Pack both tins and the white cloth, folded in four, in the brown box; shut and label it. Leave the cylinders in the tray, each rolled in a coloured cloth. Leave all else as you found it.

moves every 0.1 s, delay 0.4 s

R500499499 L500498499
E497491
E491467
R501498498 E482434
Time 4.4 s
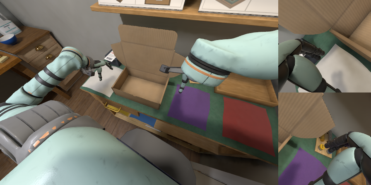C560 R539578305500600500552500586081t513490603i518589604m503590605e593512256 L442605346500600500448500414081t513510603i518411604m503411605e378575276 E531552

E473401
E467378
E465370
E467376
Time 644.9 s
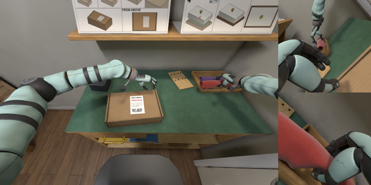C553 R631614358500597526500474597020t513524604i517555605m504558605e629547258 L516600335539592502408539497028t512481604i518440605m503440605e414564299 E500543

R513501517506500499500
R511504516507500499500
R509506515508500499500
R506508512507501500500
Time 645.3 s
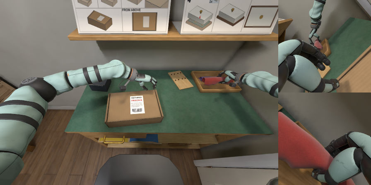C553 R639614366499595531500469595020t513524604i517555605m504558605e627557262 L516600335539592502408539497028t512481604i518440605m503440605e414564299 E500543

R503510507505501500500
R501509503503500499500
R500507500
R498503498
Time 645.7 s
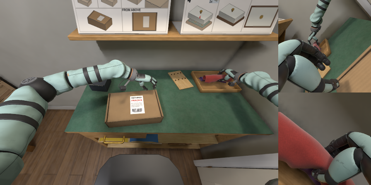C553 R644617373499592540500460592020t513524604i517555605m504558605e622570268 L516601335539592502408539497028t512481604i518440605m503440605e414564299 E500543

R498499498
hold
hold
hold
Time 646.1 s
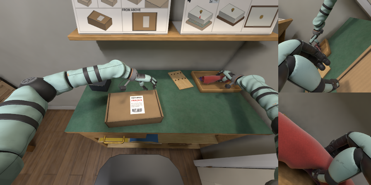C553 R645622375500590543500457590020t513524604i517555605m504558605e619574270 L516600334539592502408539497028t512481604i518440605m503440605e414564299 E500543

hold
R498496498
hold
R498496498
hold
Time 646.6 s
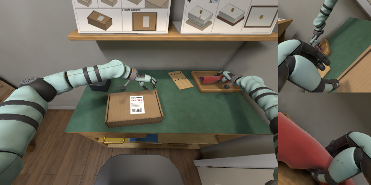C553 R645622375500590544500456590020t513524604i517555605m504558605e619574270 L516601334539592501408539497028t512481604i518440605m503440605e414564299 E500543

hold
hold
hold
hold
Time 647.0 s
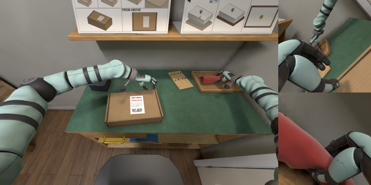C553 R644621375500590544500456590020t513524604i517555605m504558605e619574270 L516600334539592502408539497028t512481604i518440605m503440605e414564299 E500543

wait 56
R499498498
R499500497501500500500
R499502497
R499503497501500500500
R499503497
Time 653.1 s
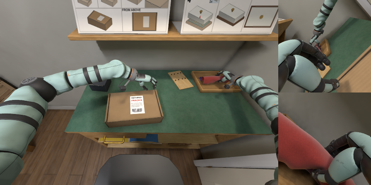C553 R645622375500590544500456590020t513524604i517555605m504558605e619574270 L516600334539592502408539497028t512481604i518440605m503440605e414564299 E500543

R498504497
R498503497
R499502496499500500500
R499501495498500500500
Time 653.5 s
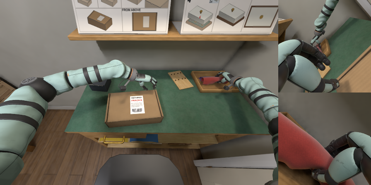C553 R645624375500589545500455589020t513524604i517555605m504558605e618576269 L516600334539592502408539497028t512481604i518440605m503440605e414564299 E500543

R499501494497500500500
R498500494496500500500
R498500494495500500500
R498499494494500500500
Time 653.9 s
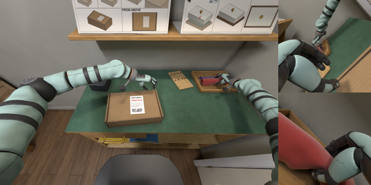C553 R645626374499590543500457590020t513524604i517555605m504558605e618577269 L516600334539592501408539497028t512481604i518440605m503440605e414564299 E500543

R499499493493500499500
R499499493492500499500
R498499494492500500500
R498500494492500500500
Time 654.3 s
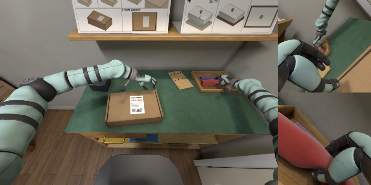C553 R645628371499593536500464593020t513524604i517555605m504558605e619575269 L516600335539592502408539497028t512481604i518440605m503440605e414564299 E500543

R499499495492500500500e495491511
R499498495493500500500
R499498496495500500500
R499498497
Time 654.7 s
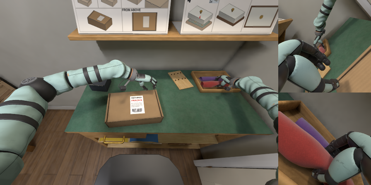C553 R645629369500597525500475597020t513524604i517555605m504558605e619571271 L516601335539592502408539497028t512481604i518440605m503440605e414564299 E500543

hold
hold
hold
hold
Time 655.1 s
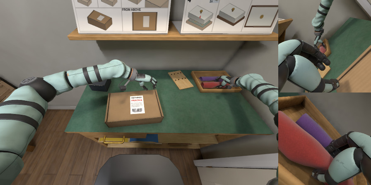C553 R645629368500598518500482598020t513524604i517555605m504558605e618569273 L516600334539592501408539497028t512481604i518440605m503440605e414564299 E500543

R498497498499500500500
R498498498498500500500
R498499498497500500500
R498499497496500499500
R498499497496500499500
R499499498496501500500
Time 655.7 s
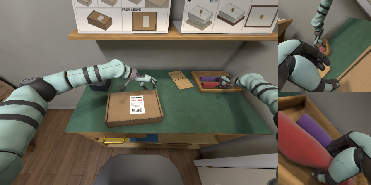C553 R645630368499599516500484599020t513524604i517555605m504558605e618569274 L516600334539592502408539497028t512481604i518440605m503440605e414564299 E500543

R499500498496501500500
R498499498497500500500
hold
hold
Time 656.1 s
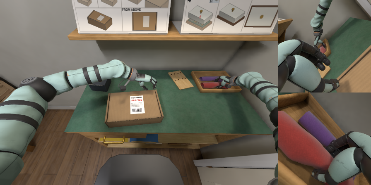C553 R645631367500600510500490600019t513524604i517555605m504557604e616568276 L516600334539592502408539497028t512481604i518440605m503440605e414564299 E500543

hold
hold
hold
hold
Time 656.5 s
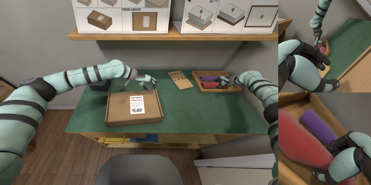C553 R645631367500600507500493600018t512525604i517555605m504557604e614569278 L516600334539592501408539497028t512481604i518440605m503440605e414564299 E500543

Rm500496499
Rt501510497i500493498m500497499
Rt501502500i500499500m500499501
Rt500496501i500503501m500501501
Rt500494501i500504501m500502501
Rt500493501i500505500m500503500
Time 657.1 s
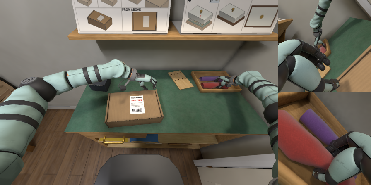C553 R645631367500600507500493600018t512525604i517554605m504557604e614569278 L516600334539592502408539497028t512481604i518440605m503440605e414564299 E500543

Rt500493501m500503500
Rt500495500i500502500
Rt500496500
Rt500495500i500502500m500501500
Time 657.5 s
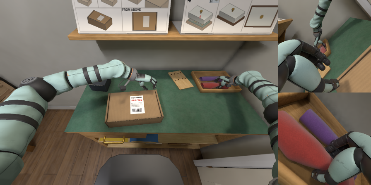C553 R645631367500600507500493600025t513521604i518558606m503559605e614569278 L516600334539592502408539497028t512481604i518440605m503440605e414564299 E500543

Rm500501500
Rt500496500
Rt500496500i500502500m500502500
Rt500496500m500502500
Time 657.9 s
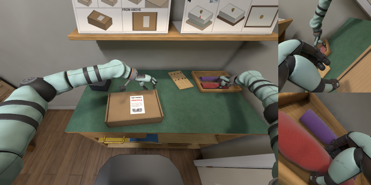C553 R645631367500600507500493600031t513517605i518561606m503561605e614569278 L516600334539592502408539497028t512481604i518440605m503440605e414564299 E500543

Rt500496500i500502500m500503500
Rt501494500i500503500m500503500
R498497497
hold
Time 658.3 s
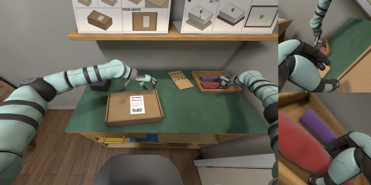C553 R645631367500600507500493600036t513514605i518563605m503563605e614568278 L516600334539592502408539497028t512481604i518440605m503440605e414564299 E500543

R499497498t500499500
hold
hold
Rt499501500
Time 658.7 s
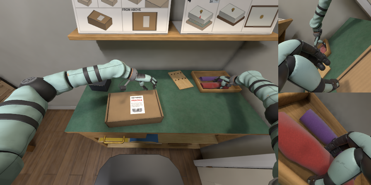C553 R645631367500600507500493600043t513510605i518566605m503566606e615568278 L516600334539592501408539497028t512481604i518440605m503440605e414564299 E500543

hold
hold
R498498497t500502500
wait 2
Rt500501500
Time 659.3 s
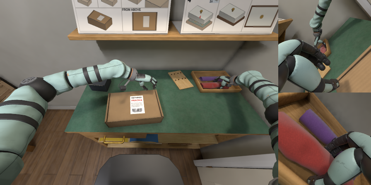C553 R645631367500600507500493600042t513511605i518566605m503566606e615568278 L516600334539592502408539497028t512481604i518440605m503440605e414564299 E500543

Rt500501500
R498496499t500498500i500503500m500503500
R498494500
R498491500t500496500i500504500m500504500
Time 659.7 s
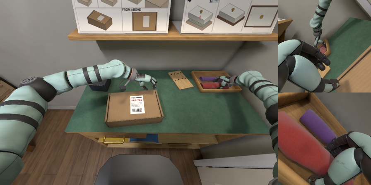C553 R645631367500600507500493600041t513512605i518566605m503566606e615568278 L516600334539592502408539497028t512481604i518440605m503440605e414564299 E500543

R498488500
R499486499t500497500i500503500m500502500
R498485499
R498485498t500498500i500502500m500502500
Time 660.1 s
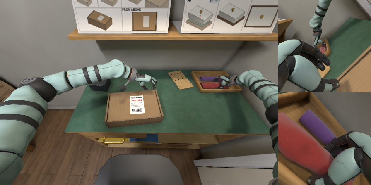C553 R645630367500600507500493600045t513511605i518568605m503568606e615567278 L516600334539592501408539497028t512481604i518440605m503440605e414564299 E500543

R499484497
R497485497t500498500i500502500m500502500
R497486496
R496486494t500497500i500502500m500503500
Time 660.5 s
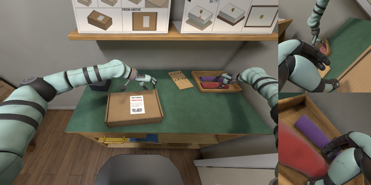C553 R645625368500600507500493600050t512508605i518571605m503570606e617564276 L516600334539592502408539497028t512481604i518440605m503440605e414564299 E500543

R495487493
R495488491499500500500t500497500i500503500m500503500
R494489491
R494489492t500497500i500503500m500503500
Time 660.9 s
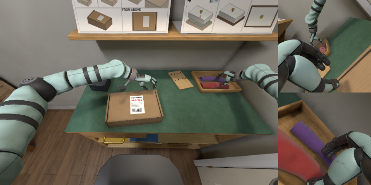C553 R644619367500600507500493600054t512506605i518573605m503572605e620560273 L516600334539592501408539497028t512481604i518440605m503440605e414564299 E500543

R494489492m500502500
R495491492499500500500m500502500
R496493494i500501500
R497494496
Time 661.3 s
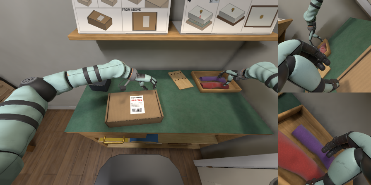C553 R642615364500600506500494600059t512504605i518576605m503575605e624556268 L516600334539592501408539497028t512481604i518440605m503440605e414564299 E500543

hold
hold
hold
hold
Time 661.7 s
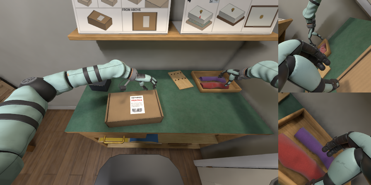C553 R641612361500600505501495600063t512502605i518577606m503577605e626553266 L516600334539592502408539497028t512481604i518440605m503440605e414564299 E500543

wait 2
R499498500
hold
R498498499
hold
Rt500498500i500501500m500501500 L498498498t500503500i500497500m500498500
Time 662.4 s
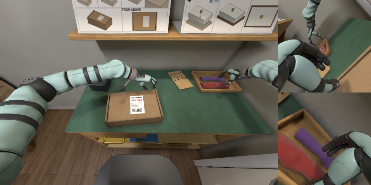C553 R641612361500600505500495600063t512502605i518577606m503577605e625553266 L516600334539592502408539497028t512481604i518440605m503440605e414564299 E500543

R495495493500499500500 L494496497500499500500
R490492487501499500500t500497500i500503500m500503500 L489494495500497500500m500498500
R485489480502499500500 L483492492500496501500t500505500i500495500m500495500
R481487474502498500500t500498500i500503500m500503500 L479490490500495501500t500503500i500498500m500497500
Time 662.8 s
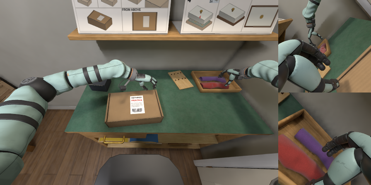C553 R641612361500600505500495600063t512502605i518577606m503577605e625553266 L516600334539592502408539497029t512481604i518440605m503440605e414564299 E500543

R479486472501498501500t500498500i500503500m500503500 L477490490500494501500t500507500i500493500m500493500
R479486473501498501500t500497500 L477490490500494501500t500502500i500499500m500498500
R479487474501498501500t500497500i500503500m500503500 L478490490499494502500t500507500i500494500m500493500
R479488474501498501500t500497500 L478490491499495502500t500502500i500499500m500499500
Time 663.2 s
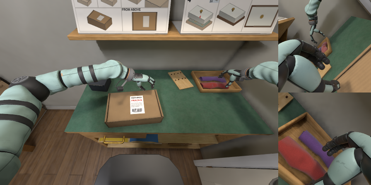C553 R636609355500600507499493600069t512499605i518580606m503580606e630546256 L510598332538592503408538492037t512485604i518436605m503436605e406559296 E500543

R479489473501497500500i500502500m500503500 L477491490500496501500t501507500i500493500m500494500e482484487
R478490473501497500500t501498500i500502500m500503500 L476492488500496501500t501501500i500499500m500499500
R477491473501497501500t501498500 L475493488499496502500t500506500i500494500m500494500
R476492474501497501500t500498499i500502499m500503499 L475493488499496502500t500501500i500499500m501499500
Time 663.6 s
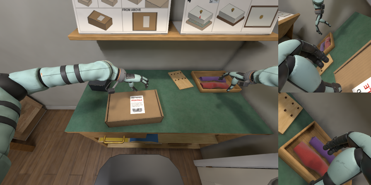C553 R628604344500600510496490599076t512495605i518584606m503583606e632537246 L500594329536593507408536483047t512490604i518431605m503431605e397551291 E500543

R476493474500497501500t500498499 L475493488499497502500t500507500i500493500m501493500
R477493474500497501500t500498499i500502499m500502500 L475494488499497502500t500502500i500499500m500499500
R478494475501497500500t500498500i500504499 L476494489500497502500t500507500i500494500m500494500
R479494477t500499500i500503499 L478495489500498501500t500502500i500499500m500498500
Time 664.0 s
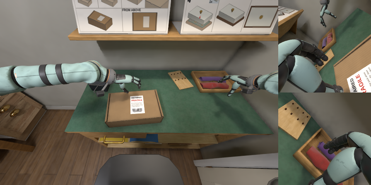C553 R618600333499599512492488599081t513493604i518586605m503586606e632530237 L490591324533594509409534477055t513495604i518427605m503427605e388545284 E500543

R484495482500498501500t500499500i500504499m500501500 L483496491499498501500t500507500i500493500m500493500
R488497488500498501500t500499500i500503499 L488497494t500510499i500491499m500489500
R493498493 L494497497i500491499
Li500494499
